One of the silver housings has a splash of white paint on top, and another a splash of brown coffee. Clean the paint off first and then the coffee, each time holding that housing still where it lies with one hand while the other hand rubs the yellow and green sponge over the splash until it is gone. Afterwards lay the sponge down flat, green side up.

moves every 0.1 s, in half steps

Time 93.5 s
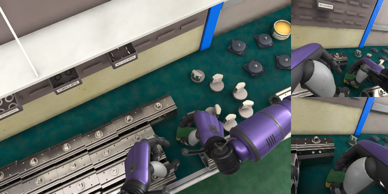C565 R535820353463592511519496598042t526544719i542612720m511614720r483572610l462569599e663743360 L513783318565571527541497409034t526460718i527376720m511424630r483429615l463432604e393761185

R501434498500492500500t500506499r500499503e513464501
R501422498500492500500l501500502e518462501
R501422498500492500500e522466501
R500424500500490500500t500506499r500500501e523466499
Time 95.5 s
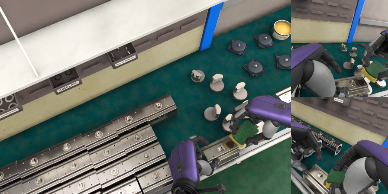C565 R589784338468592477432495573042t526544719i542612720m511614720r483571613l462569602e757732319 L555794322564571528542498409034t526460718i527376720m511424630r483429615l463432604e416773221

R529496493497488501500 L509550500e501536482
R515498494498494499500 L501532498e495520481
R506500497 L499520497
L499508497
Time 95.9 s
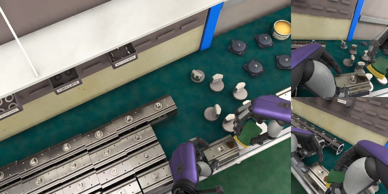C565 R591784338469592475429495570042t526544719i542612720m511614720r483571613l462569602e761732314 L556801322565570528542498409034t526460718i527376720m511424630r483429615l463432604e417779219

hold
hold
hold
hold
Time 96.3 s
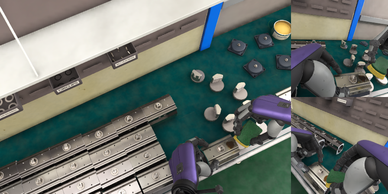C565 R591784338470592475429495570042t526544719i542612720m511614720r483571613l462569602e761732314 L555801322565570528542498409034t526460718i527376720m511424630r483429615l463432604e417779219

L501500498
R502500497
R502500497 L501500498
L501500498
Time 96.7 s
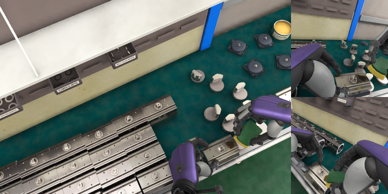C565 R591784337470592475429495570042t526544719i542612720m511614720r483571613l462569602e761732314 L555801322565570528542498409034t526460718i527376720m511424630r483429615l463432604e417779219

hold
hold
hold
L501500498
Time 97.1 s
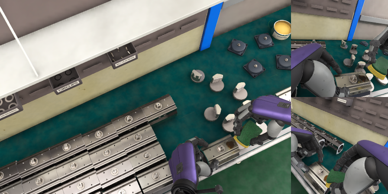C565 R591784337470592475429495570042t526544719i542612720m511614720r483571613l462569602e761732314 L555801322565570528542498409034t526460718i527376720m511424630r483429615l463432604e417779219

L501504498
L502506497
L502506497
L502504497
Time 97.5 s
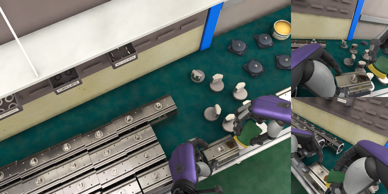C565 R591784337470592475429495570042t526544719i542612720m511614720r483571613l462569602e761732314 L555802322565570528542498409034t526460718i527376720m511424630r483429615l463432604e417780218

L501504498
L501504498
hold
Li499500499
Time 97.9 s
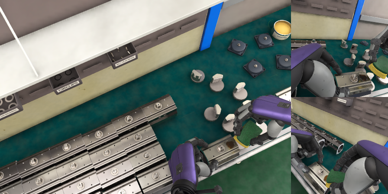C565 R591784337470592475429495570042t526544719i542612720m511614720r483571613l462569602e761732314 L555803322565570528542498409033t526460718i527377720m511424630r483429615l463432604e417781218

hold
hold
R501498498 L502502497
L502506497i499500500
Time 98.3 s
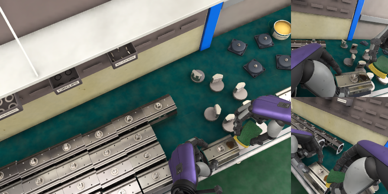C565 R591784337470592475429495570042t526544719i542612720m511614720r483571613l462569602e761732314 L555803322565570528542498409033t526459718i527376719m511423630r483429615l463432604e417781218

L502508497
L502508497
L502508497497500501500
Li498500501
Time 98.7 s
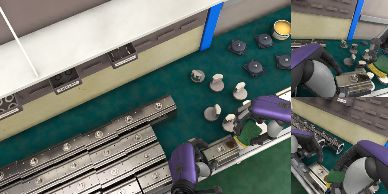C565 R591784337470592475429495570042t526544719i542612720m511614720r483571613l462569602e761732314 L555803322565570528541498409033t527459718i527376719m511423630r483429615l463432604e417781217

Lt499501500
hold
Lt498501500i498500500
L504510497t499491500i499506500
